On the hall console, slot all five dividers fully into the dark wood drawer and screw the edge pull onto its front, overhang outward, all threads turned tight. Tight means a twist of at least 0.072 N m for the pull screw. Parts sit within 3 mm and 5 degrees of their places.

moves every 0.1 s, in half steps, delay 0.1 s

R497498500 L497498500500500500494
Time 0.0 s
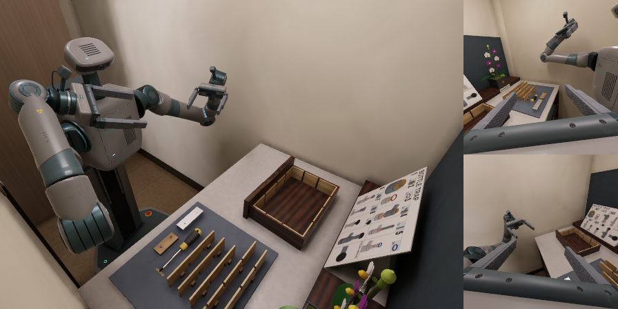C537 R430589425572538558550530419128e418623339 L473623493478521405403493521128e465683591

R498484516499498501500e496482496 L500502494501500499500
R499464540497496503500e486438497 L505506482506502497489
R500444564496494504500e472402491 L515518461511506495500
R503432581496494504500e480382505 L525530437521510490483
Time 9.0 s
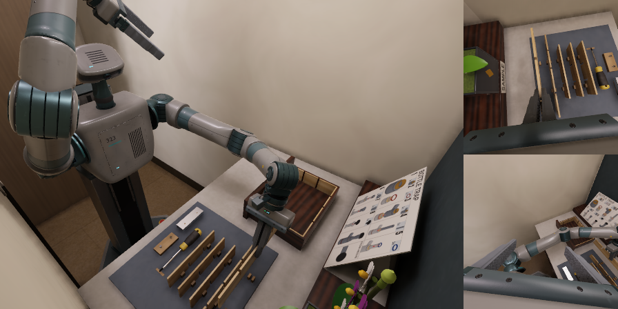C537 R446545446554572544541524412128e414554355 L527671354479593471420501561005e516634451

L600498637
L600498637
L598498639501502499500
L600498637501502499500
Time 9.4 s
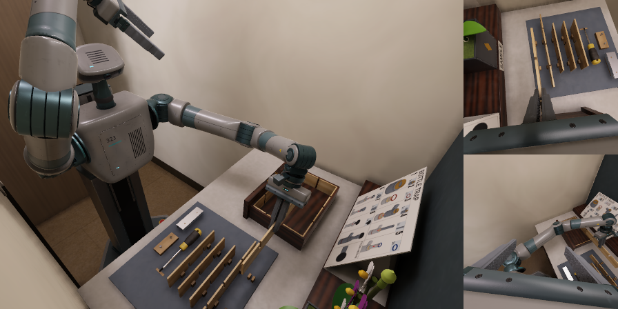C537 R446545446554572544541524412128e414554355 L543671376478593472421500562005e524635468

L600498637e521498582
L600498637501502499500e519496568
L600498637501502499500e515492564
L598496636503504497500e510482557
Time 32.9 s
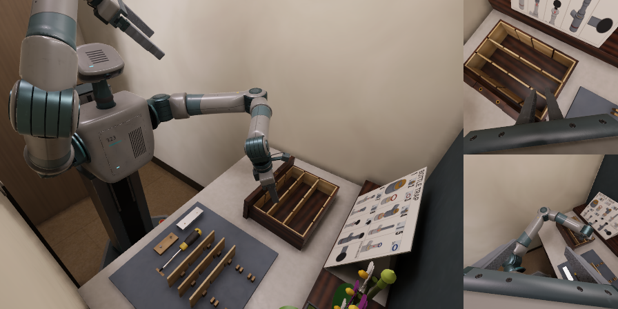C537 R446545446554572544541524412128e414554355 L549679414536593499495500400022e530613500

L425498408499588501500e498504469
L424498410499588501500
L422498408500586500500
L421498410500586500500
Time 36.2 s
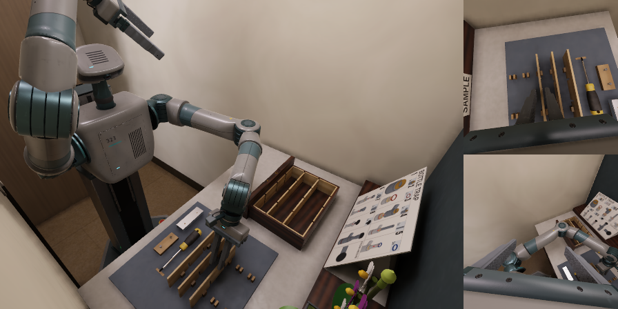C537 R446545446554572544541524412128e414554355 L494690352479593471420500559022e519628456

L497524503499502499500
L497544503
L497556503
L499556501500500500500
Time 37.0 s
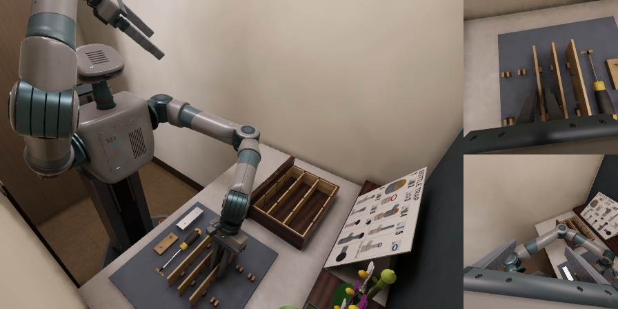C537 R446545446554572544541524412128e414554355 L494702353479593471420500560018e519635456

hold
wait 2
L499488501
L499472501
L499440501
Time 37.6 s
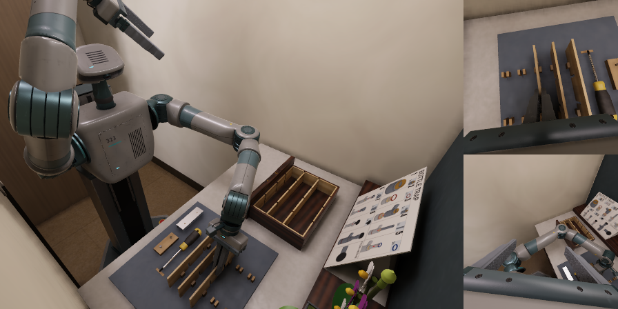C537 R446546446554572544541524412128e414554355 L494702353478593472420500560005e519635456

L499412501
L500386503
L504374507500498500500
L524378527500490500500
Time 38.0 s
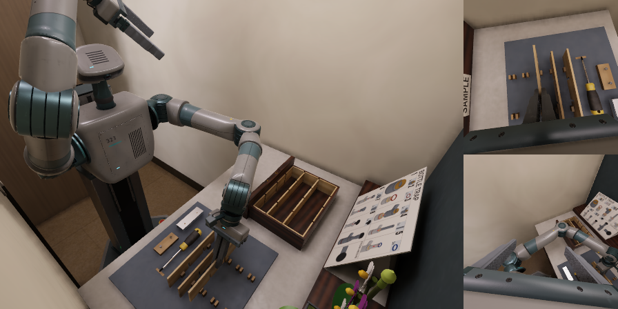C537 R446545446554572544541524412128e414554355 L495688353479593471420500560005e520629456

L544390552500480500500e522432554
L572422580500468500500
L593452602500458500500
L607478613500452500500
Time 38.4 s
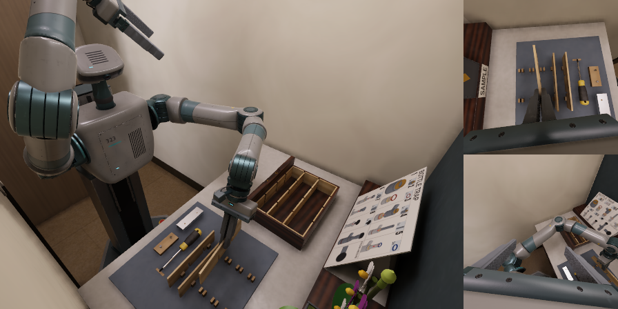C537 R446545445554572544541524412128e414554355 L502672361483593469413500550005e523618464

L613490619500450500500
L613496619501450501500
L613498619501450501500
L613498619500450500500
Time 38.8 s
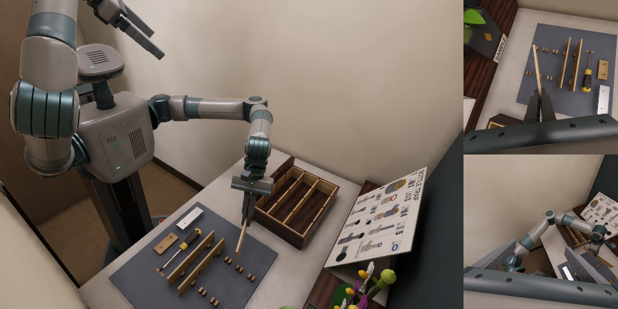C537 R446546446554572544541524412128e414554355 L521670380491593465403500524005e529616485

L613498619500450500500e508498618
L613498619500448500500e503496612
L613498619500448500500
L613498619501448499500
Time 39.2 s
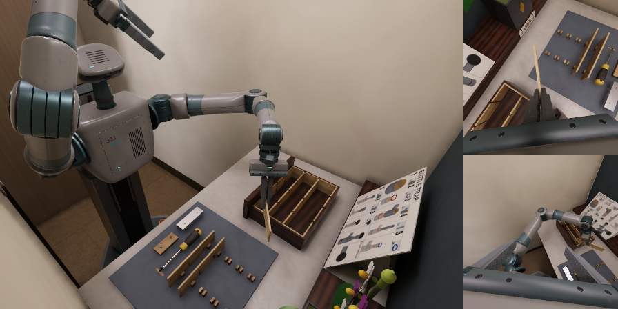C537 R446545446554572544541524412128e414554355 L540670399501593464400500496005e531616506

L613498619501450499500
L614498618503450500500
L616496619503448500500
L616496619503448500500e488498562
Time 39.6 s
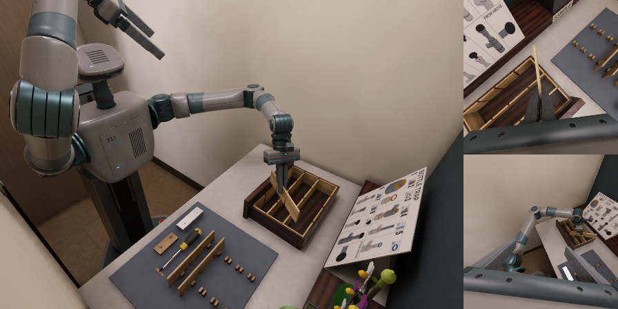C537 R446546446554572544541524412128e414554355 L558670418511593466405499468005e529617522

L616496619504448501500e488498554
L616496619504448501500e488494545
L611498618504448501500
L606504612506452500500
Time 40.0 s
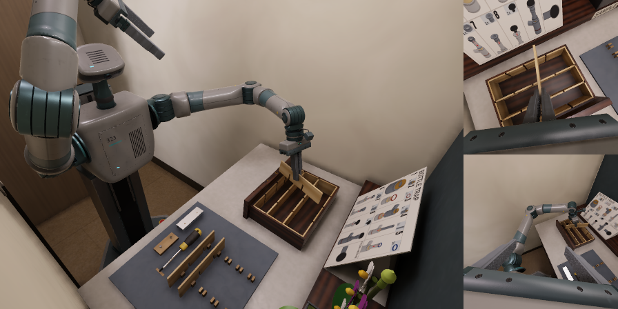C537 R446545446554572544541524412128e414554355 L578670438519594472419499442005e527616532

L592510598504456501500
L564520569503470500500
L535528539
L512522516
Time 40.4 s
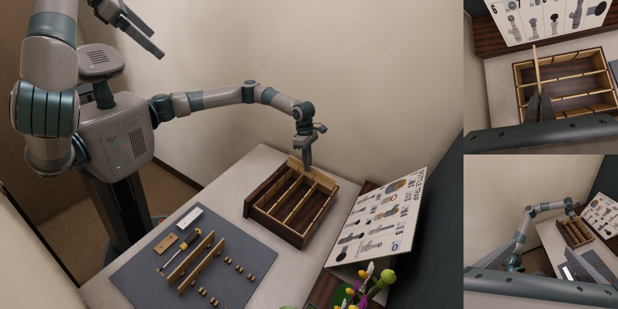C537 R446545446554572544541524412128e414554355 L592673453523595478434499425005e526617536

L503512506501498499500
L499502501
hold
hold
hold
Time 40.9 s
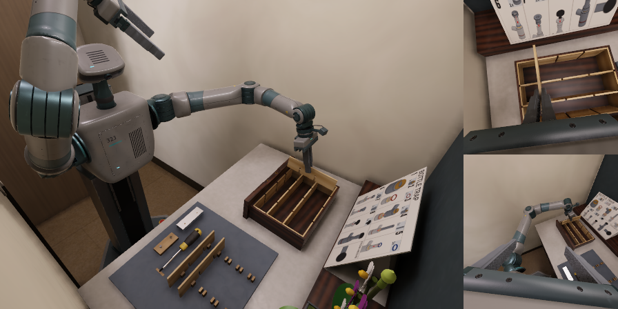C537 R446546446554572544541524412128e414554355 L593675454524595479435500424005e526618536

hold
hold
hold
L494496497
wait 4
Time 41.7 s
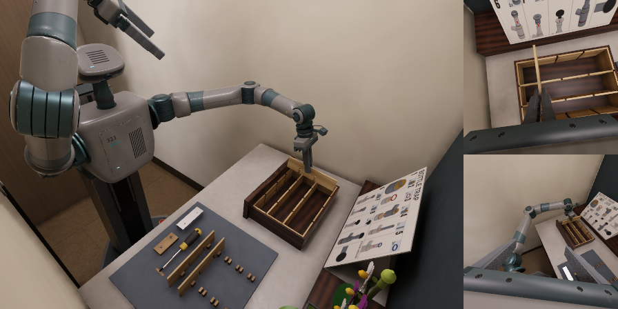C537 R446546446554572544541524412128e414554355 L593675454524595479435500424005e526618536

L497504500
L499514499
L499530499
L499540499
L497540500
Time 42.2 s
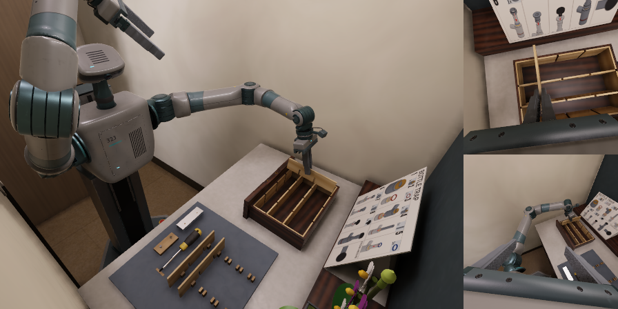C537 R446545446554572544541524412128e414554355 L593679454524595480435500424005e526619536

L497534500
L497524500
L497512500500500500500
L497506500500498500500
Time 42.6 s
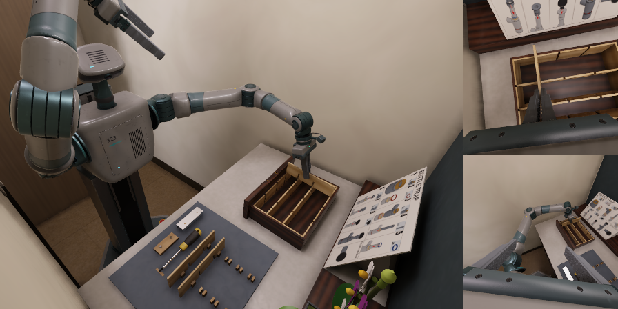C537 R446546446554572544541524412128e414554355 L593684454524595479435500424005e526622536

L499502501
L499502504501496501500
L500502503501496501500
L500506500
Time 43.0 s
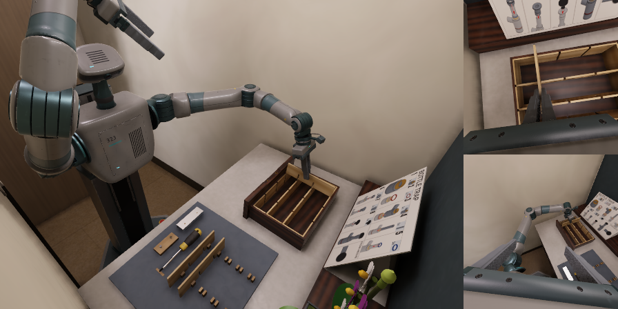C537 R446545446554572544541524412128e414554355 L593685454524595479436500423005e526622537

L499506496499500499500
L499508496497502497500
L499506496496502496500
L497504494497500497500
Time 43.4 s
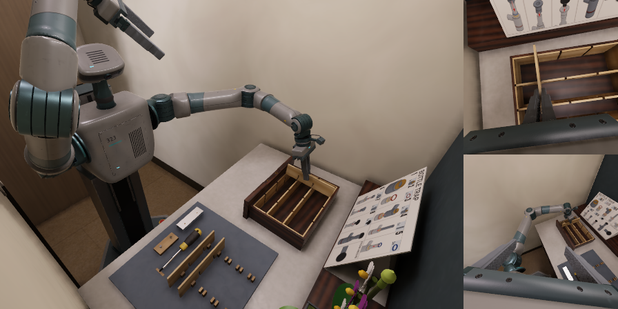C537 R446545446554572544541524412128e414554355 L593687454525595479436500423005e526623536

L497502494497498497500
L496502493499496496500
L496502493497496497500
L499502496497498497500
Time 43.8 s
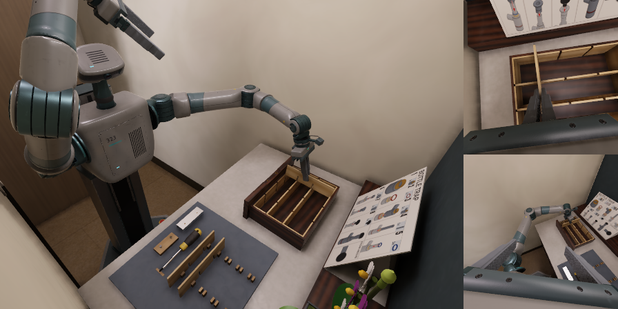C537 R446546446554572544541524412128e414554355 L593687454526594479437500422005e526624537

L497504497497500497500
L497508500
L497510500497502497500
hold
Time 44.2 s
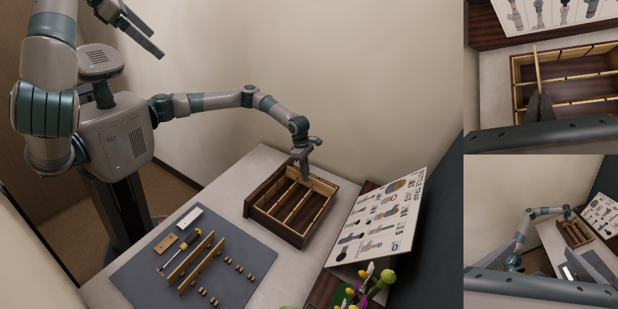C537 R446546446554572544541524412128e414554355 L593689454527594478437500422005e526624538

hold
hold
hold
L497516497
L496530496501500501500
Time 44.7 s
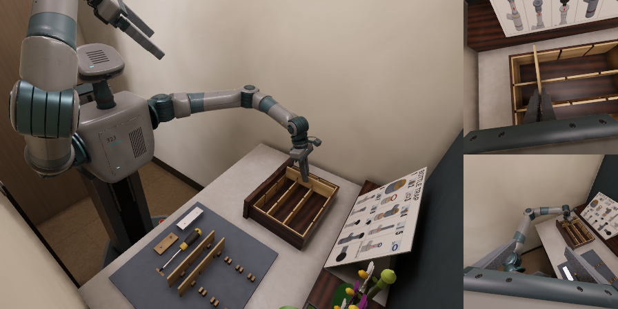C537 R446545446554572544541524412128e414554355 L593689454528593477437500423005e526625539

L496534496e506510489
L496522496e504506490
L497512497e504502493
L497506500
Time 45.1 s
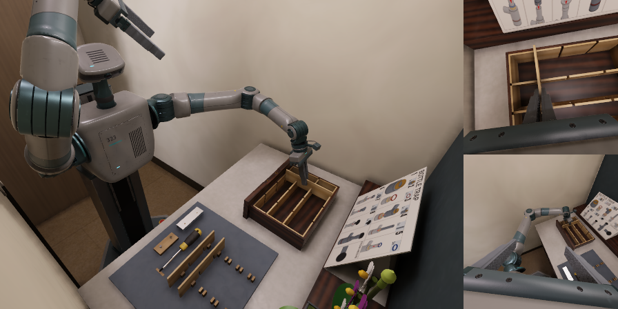C537 R446545446554572544541524412128e414554355 L593694454527594478437500423005e526626539

L499502501
L499500501
hold
L497500497499500499500
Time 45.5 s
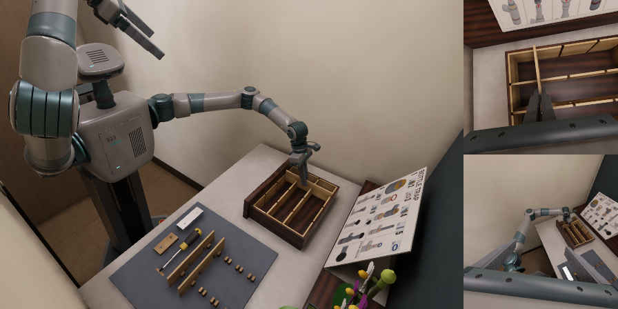C537 R446545446554572544541524412128e414554354 L593695454527594478436500423005e526626539

L496500496
L494502494
L496504496
L497510497
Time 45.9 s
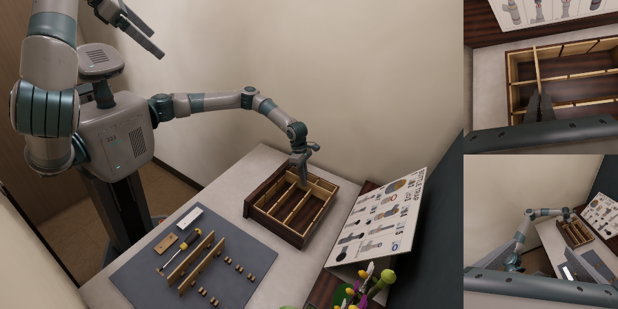C537 R446545446554572544541524412128e414554355 L593696454528593477437500423005e526627539

L497518500
L497524500
L497526500
L497522497
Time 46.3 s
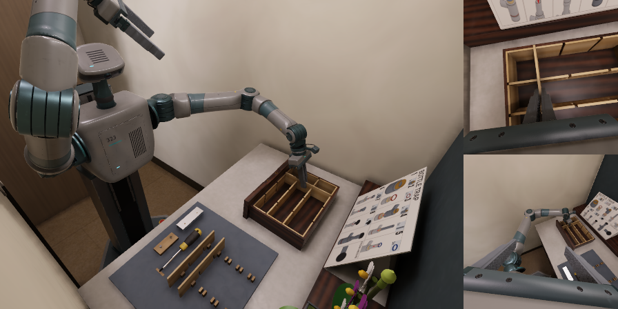C537 R446546446554572544541524412128e414554354 L593699454528593477437500423005e526628539

L497518497
L497516497
hold
hold
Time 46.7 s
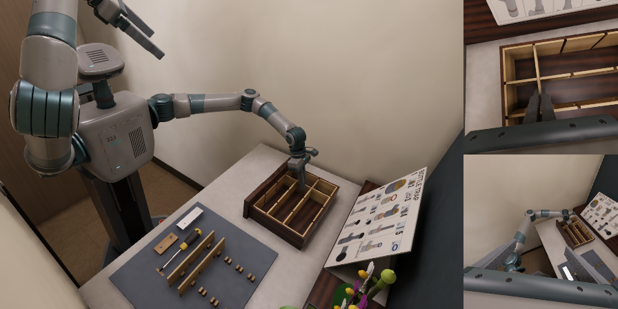C537 R446545446554572544541524412128e414554354 L593702454528593477437500423005e526629539

hold
L497496500
hold
hold
hold
